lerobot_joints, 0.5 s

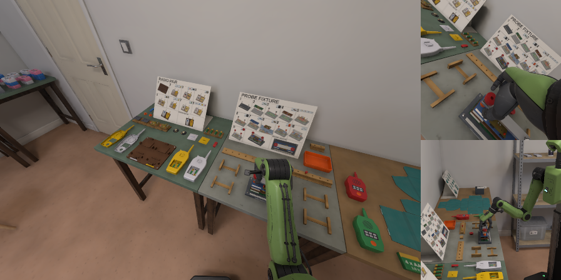R joints 13 5 114 -91 8, 525 -191 113, 0 0 -100, 99 -13 0, 31, tips 15 18 124, 15 86 125, 6 43 74, -10 40 66. Torso joints 719. Base. Camera 132 2 699, 73 2 -69, 2 -100 0
{"j1.pos": 13.3, "j2.pos": 5.1, "j3.pos": 114.2, "j4.pos": -91.0, "j5.pos": 8.1, "grip.pos": 32, "thumb_x.pos": 14.9, "thumb_y.pos": 18.4, "thumb_z.pos": 124.3, "index_x.pos": 14.8, "index_y.pos": 85.5, "index_z.pos": 125.4, "middle_x.pos": 6.2, "middle_y.pos": 43.1, "middle_z.pos": 73.7, "ring_x.pos": -9.8, "ring_y.pos": 40.0, "ring_z.pos": 66.1, "t1.pos": 719.0, "forward.pos": 0.0, "left.pos": 0.0, "turn_left.pos": 0.0}

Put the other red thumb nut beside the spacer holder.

{"j1.pos": 13.9, "j2.pos": 5.8, "j3.pos": 113.4, "j4.pos": -90.3, "j5.pos": 9.2, "grip.pos": 24, "thumb_x.pos": 15.7, "thumb_y.pos": 23.8, "thumb_z.pos": 124.3, "index_x.pos": 14.8, "index_y.pos": 82.3, "index_z.pos": 125.4, "middle_x.pos": 6.2, "middle_y.pos": 43.4, "middle_z.pos": 73.4, "ring_x.pos": -9.9, "ring_y.pos": 41.0, "ring_z.pos": 66.1, "t1.pos": 719.0, "forward.pos": 0.0, "left.pos": 0.0, "turn_left.pos": 0.0}
